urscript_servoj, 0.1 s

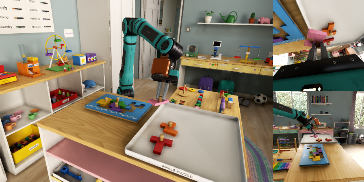R joints -133 11 93 -31 53 59, -398 645 112, 1 59 -81, -100 3 1, 14. Base. Camera -541 1312 400, 33 -87 -37, -93 -37 2
servoj([-2.3167, 0.1878, 1.6306, -0.5467, 0.9174, 1.0227])
rq_move(223)
set_base([0.000, 0.000, 0.0000])

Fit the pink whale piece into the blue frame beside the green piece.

servoj([-2.3291, 0.1915, 1.6262, -0.6487, 1.1382, 1.3829])
rq_move(255)
set_base([0.000, 0.000, -0.0001])
